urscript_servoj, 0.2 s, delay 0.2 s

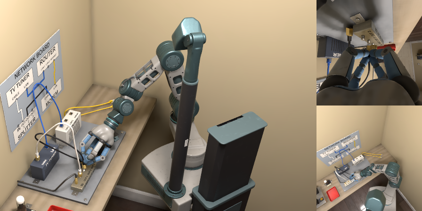R joints 21 -92 11 133 -28 -10 -73, 215 412 90, -22 76 -61, -79 22 57, 8, tips 0 -14 157, 14 0 157, 0 13 156, -13 0 156. Torso joints 552. Base. Camera -910 912 1312, 64 -47 -61, -55 -83 7
servoj([0.3737, -1.6092, 0.1988, 2.3235, -0.4865, -0.1777, -1.2750])
rq_move(243)
set_thumb([0.000, -0.014, 0.157])
set_index([0.014, 0.000, 0.157])
set_middle([0.000, 0.013, 0.156])
set_ring([-0.013, 0.000, 0.156])
set_torso([0.552])
set_base([0.000, 0.000, 0.0000])

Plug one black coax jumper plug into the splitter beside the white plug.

servoj([0.4122, -1.5999, 0.2732, 2.3546, -0.5751, -0.3249, -1.3845])
rq_move(255)
set_index([0.014, 0.000, 0.158])
set_middle([0.000, 0.005, 0.152])
set_ring([-0.001, 0.000, 0.150])
set_base([0.000, 0.000, 0.0003])
